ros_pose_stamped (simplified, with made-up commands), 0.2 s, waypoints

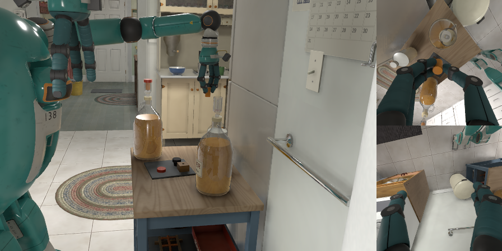R 297 -367 1154, 0 -1 -100, 0 100 -1, 126, tips 0 -75 146, 12 74 147, -12 74 147. L 591 323 1022, 1 0 -100, -66 -75 0, 11, tips 0 14 146, 12 -13 147, -12 -14 147. Base. Camera 440 -906 1238, 7 96 -28, 100 -6 3
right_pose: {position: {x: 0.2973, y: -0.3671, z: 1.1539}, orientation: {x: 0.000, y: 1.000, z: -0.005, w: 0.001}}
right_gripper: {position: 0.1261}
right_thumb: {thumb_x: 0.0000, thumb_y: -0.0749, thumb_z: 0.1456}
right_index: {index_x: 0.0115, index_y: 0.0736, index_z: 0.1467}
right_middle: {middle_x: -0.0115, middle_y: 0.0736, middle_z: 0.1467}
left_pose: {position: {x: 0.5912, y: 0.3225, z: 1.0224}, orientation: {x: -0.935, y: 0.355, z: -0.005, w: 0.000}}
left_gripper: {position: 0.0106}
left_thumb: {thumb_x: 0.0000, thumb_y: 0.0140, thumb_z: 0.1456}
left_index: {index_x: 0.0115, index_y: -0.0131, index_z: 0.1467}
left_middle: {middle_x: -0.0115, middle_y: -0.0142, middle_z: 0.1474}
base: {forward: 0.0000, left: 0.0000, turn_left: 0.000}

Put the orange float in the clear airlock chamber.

right_pose: {position: {x: 0.2972, y: -0.3671, z: 1.1539}, orientation: {x: 0.000, y: 1.000, z: -0.004, w: 0.001}}
left_pose: {position: {x: 0.6016, y: 0.2996, z: 1.0377}, orientation: {x: -0.929, y: 0.369, z: -0.005, w: 0.000}}
left_gripper: {position: 0.0000}
left_thumb: {thumb_x: 0.0000, thumb_y: 0.0109, thumb_z: 0.1446}
left_index: {index_x: 0.0115, index_y: -0.0108, index_z: 0.1460}
left_middle: {middle_x: -0.0115, middle_y: -0.0102, middle_z: 0.1462}
base: {forward: -0.0001, left: 0.0000, turn_left: 0.000}
